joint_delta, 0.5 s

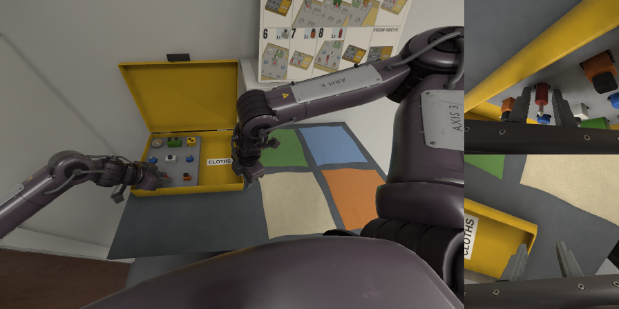R joints 114 39 -114 126 -73 10 70, 372 -131 122, 0 0 -100, -96 -26 0, 42. L joints 51 61 -61 111 -58 -10 70, 491 156 56, 29 -44 -85, 84 55 0, 31. Torso joints 655. Base. Head -15 52. Camera 128 -19 599, 59 -16 -79, -26 -97 0

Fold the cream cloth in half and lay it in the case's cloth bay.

L524504516516462510527500 B500500500 E501500
